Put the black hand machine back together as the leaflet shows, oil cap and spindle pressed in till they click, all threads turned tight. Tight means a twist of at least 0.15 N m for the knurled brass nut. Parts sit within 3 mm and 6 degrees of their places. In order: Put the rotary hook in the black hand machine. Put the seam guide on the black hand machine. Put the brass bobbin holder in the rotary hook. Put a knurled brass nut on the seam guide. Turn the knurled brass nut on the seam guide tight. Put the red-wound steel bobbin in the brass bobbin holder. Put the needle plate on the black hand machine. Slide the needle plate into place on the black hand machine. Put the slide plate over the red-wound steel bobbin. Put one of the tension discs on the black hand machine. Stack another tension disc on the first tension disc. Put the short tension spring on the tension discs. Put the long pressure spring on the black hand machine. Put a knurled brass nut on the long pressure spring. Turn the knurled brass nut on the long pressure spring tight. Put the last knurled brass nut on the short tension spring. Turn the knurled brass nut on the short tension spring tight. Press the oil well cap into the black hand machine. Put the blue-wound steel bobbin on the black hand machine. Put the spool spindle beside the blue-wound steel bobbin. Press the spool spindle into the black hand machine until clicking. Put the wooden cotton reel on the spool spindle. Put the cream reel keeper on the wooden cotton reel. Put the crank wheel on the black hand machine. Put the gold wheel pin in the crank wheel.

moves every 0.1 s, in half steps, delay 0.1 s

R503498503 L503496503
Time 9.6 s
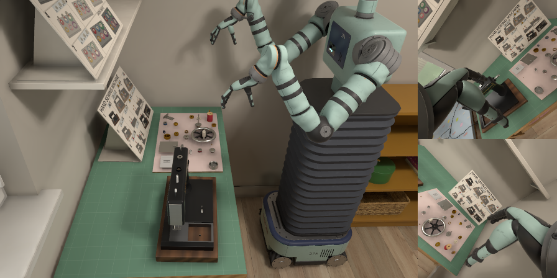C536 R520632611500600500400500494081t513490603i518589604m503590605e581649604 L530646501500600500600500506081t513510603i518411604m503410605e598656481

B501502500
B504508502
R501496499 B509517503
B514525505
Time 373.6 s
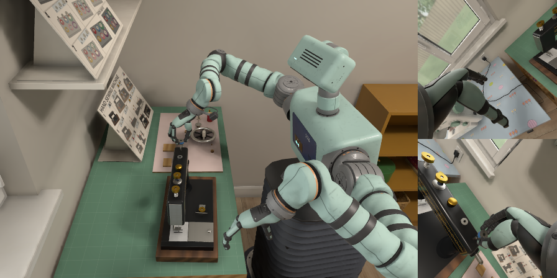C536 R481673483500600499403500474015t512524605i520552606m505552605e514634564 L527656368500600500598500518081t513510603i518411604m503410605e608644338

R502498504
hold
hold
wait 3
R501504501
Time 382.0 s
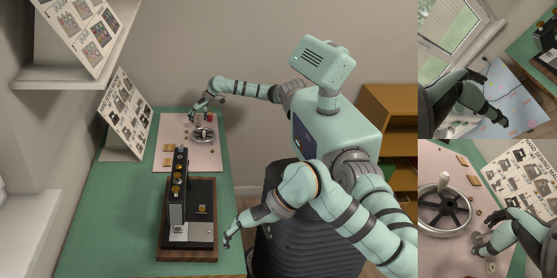C536 R494729602500600500406500466054t512506605i520572606m505573606e586688598 L527656368500600500598500518081t513510603i518411604m503410605e608644338

R503522503t500509500
R503524503i500496500m500495500
R501520501t500503500i500495500m500495500
R501514501t500503500i500495500m500495500
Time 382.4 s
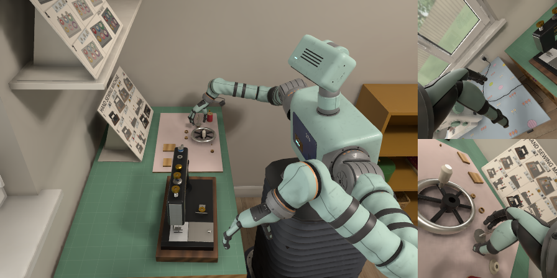C536 R494733602500600500406500466043t512512605i520569606m505568606e586690597 L527656368500600500598500518081t513510603i518411604m503410605e608644338

R503508500t500501500i500499500m500499500
Rt501507499i499498500m500497499
R501500499t500501500i500499500m500499500
Rt500505499i500496499m500496499
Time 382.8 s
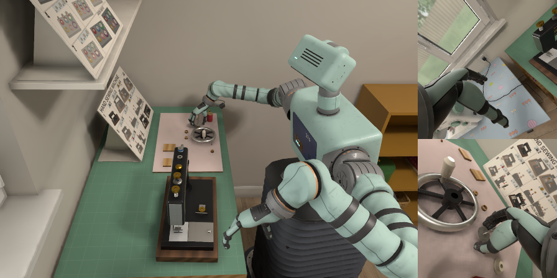C536 R494735602500600500406500466037t512515605i520565606m505564606e586691596 L527656368500600500598500518081t513510603i518411604m503410605e608644338

Rt500498500i500499500m501500500
Rt500502500i500497500m501498500
Rt500504500i500496500m500496500
Rt500504500i500495500
Rt500502500i500499500m500499500
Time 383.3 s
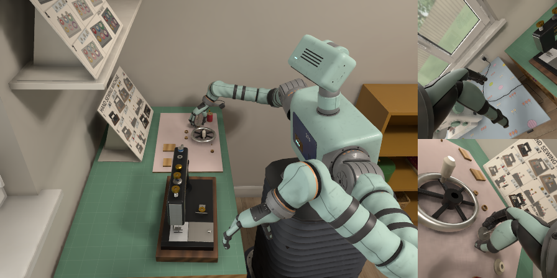C536 R494736602500600500406500466030t513518604i520561605m506561605e586692596 L527656368500600500598500518081t513510603i518411604m503410605e608644338

R501496501t500502500
Rt500504499i500499499m500498499
hold
hold
R501486499
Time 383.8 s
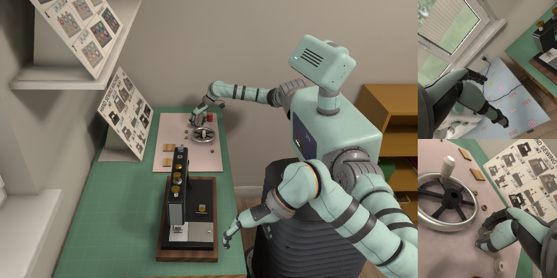C536 R494736602500600500406500466028t513520604i520559605m505560605e586691596 L527656368500600500598500518081t513510603i518411604m503410605e608644338

R502472494
R500462484
R498454469500498500500
R495446448
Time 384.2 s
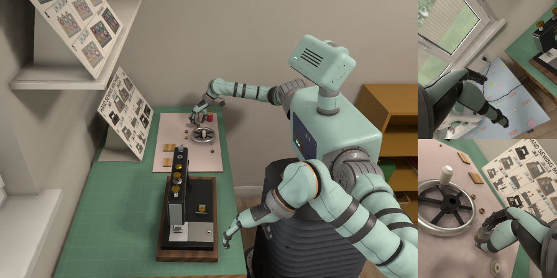C536 R494731601500600500406500466028t513520604i520559605m505560605e586689598 L527656368500600500598500518081t513510603i518411604m503410605e608644338

R493440430e494480510
R494440417500498500500
R493442411
R492442410
